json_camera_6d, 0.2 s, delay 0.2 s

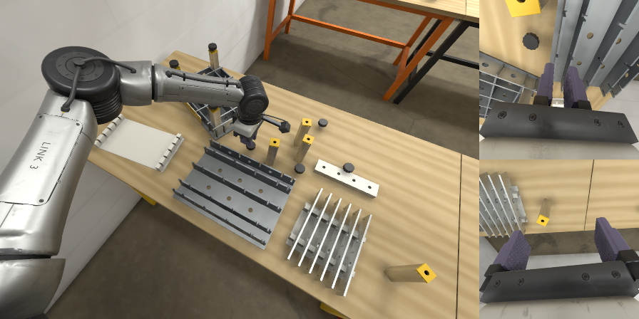R 539 150 368, 0 50 87, 92 34 -19, 94. L 28 -68 655, 0 50 87, -49 75 -44, 18. Base. Head 23 60. Camera 705, 0 -50 -87
{"right": {"position": [0.539, 0.150, 0.368], "rotation": [0.389, -0.799, 0.458, 0.921, 0.337, -0.195], "gripper": 0.094}, "left": {"position": [0.028, -0.068, 0.655], "rotation": [0.871, 0.425, -0.246, -0.491, 0.754, -0.436], "gripper": 0.018}, "base": [0.000, 0.000, 0.000], "head": [0.402, 1.051]}

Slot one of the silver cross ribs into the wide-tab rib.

{"right": {"position": [0.543, 0.152, 0.366], "rotation": [0.389, -0.799, 0.458, 0.921, 0.336, -0.198], "gripper": 0.094}, "left": {"position": [0.032, -0.065, 0.655], "rotation": [0.871, 0.424, -0.249, -0.492, 0.754, -0.436], "gripper": 0.018}, "base": [-0.009, -0.083, -0.043], "head": [0.401, 1.051]}
